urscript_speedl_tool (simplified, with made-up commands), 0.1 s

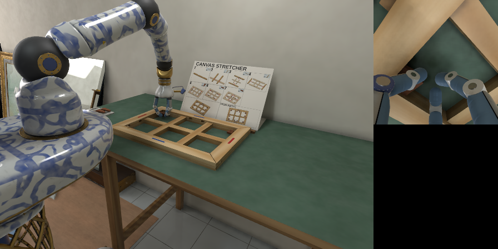R -96 377 1045, 0 100 -2, -32 -1 -95, 17, tips 0 -22 147, 7 4 146, -17 10 147. Base. Camera 404, 1 38 92, 100 -3 0

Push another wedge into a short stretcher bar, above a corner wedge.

speedl(in_tool([-0.008, -0.010, -0.003, 0.00, 0.00, 0.00]), a=5)
rq_move(226)
set_thumb([0.000, 0.014, 0.001])
set_index([0.000, 0.000, 0.000])
set_middle([0.000, 0.000, 0.000])
set_base([0.000, 0.000, 0.00])
